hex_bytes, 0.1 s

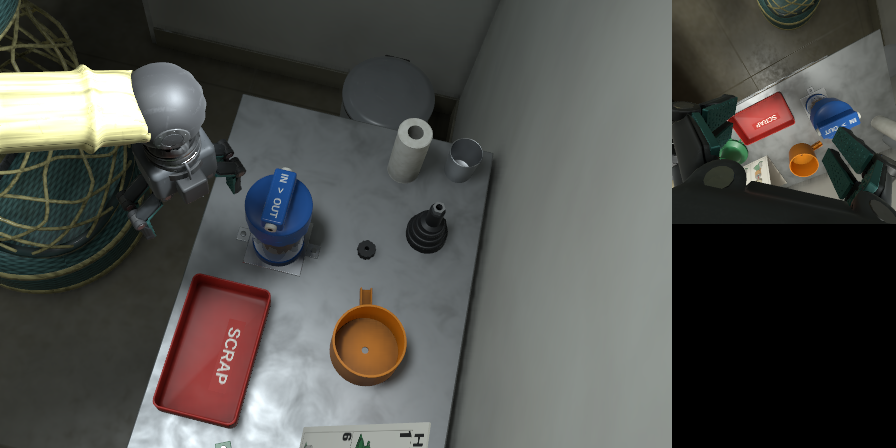R -128 904 413, 0 100 0, 84 0 55, 112. Base. Camera 1213, 7 92 39, 100 -7 0

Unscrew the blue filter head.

83591282C7FA8019D0002800800800
